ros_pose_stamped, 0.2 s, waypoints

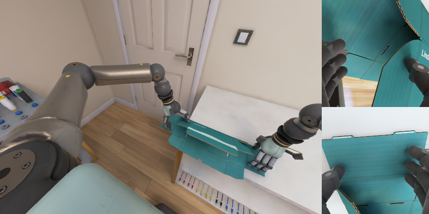R 571 -235 821, -3 9 -100, -100 1 3, 90, tips 0 -55 145, 23 53 147, 0 53 147, -23 53 147. L 535 166 871, 4 -40 -91, 50 -78 37, 87, tips 0 54 145, 23 -50 147, 0 -51 147, -23 -51 147. Base. Head 29 43. Camera 123 42 1392, 63 36 -69, 49 -87 0
right_pose: {position: {x: 0.5711, y: -0.2348, z: 0.8208}, orientation: {x: -0.703, y: 0.710, z: 0.040, w: 0.022}}
right_gripper: {position: 0.0898}
right_thumb: {thumb_x: 0.0000, thumb_y: -0.0550, thumb_z: 0.1446}
right_index: {index_x: 0.0230, index_y: 0.0534, index_z: 0.1465}
right_middle: {middle_x: 0.0000, middle_y: 0.0526, middle_z: 0.1466}
right_ring: {ring_x: -0.0230, ring_y: 0.0528, ring_z: 0.1467}
left_pose: {position: {x: 0.5345, y: 0.1655, z: 0.8708}, orientation: {x: 0.943, y: 0.259, z: -0.032, w: 0.205}}
left_gripper: {position: 0.0865}
left_thumb: {thumb_x: 0.0000, thumb_y: 0.0536, thumb_z: 0.1449}
left_index: {index_x: 0.0230, index_y: -0.0502, index_z: 0.1469}
left_middle: {middle_x: 0.0000, middle_y: -0.0506, middle_z: 0.1469}
left_ring: {ring_x: -0.0230, ring_y: -0.0506, ring_z: 0.1469}
base: {forward: 0.0000, left: 0.0000, turn_left: 0.000}
head: {pan: 0.514, tilt: 0.758}

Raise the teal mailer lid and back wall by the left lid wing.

right_pose: {position: {x: 0.5711, y: -0.2346, z: 0.8072}, orientation: {x: -0.702, y: 0.711, z: 0.041, w: 0.031}}
right_gripper: {position: 0.0884}
right_thumb: {thumb_x: 0.0000, thumb_y: -0.0535, thumb_z: 0.1450}
right_index: {index_x: 0.0230, index_y: 0.0354, index_z: 0.1485}
right_middle: {middle_x: 0.0000, middle_y: 0.0519, middle_z: 0.1466}
right_ring: {ring_x: -0.0230, ring_y: 0.0524, ring_z: 0.1467}
left_pose: {position: {x: 0.5559, y: 0.1674, z: 0.8874}, orientation: {x: 0.939, y: 0.226, z: -0.043, w: 0.257}}
left_gripper: {position: 0.0801}
left_thumb: {thumb_x: 0.0000, thumb_y: 0.0466, thumb_z: 0.1449}
left_index: {index_x: 0.0230, index_y: -0.0482, index_z: 0.1469}
left_middle: {middle_x: 0.0000, middle_y: -0.0486, middle_z: 0.1469}
left_ring: {ring_x: -0.0230, ring_y: -0.0486, ring_z: 0.1469}
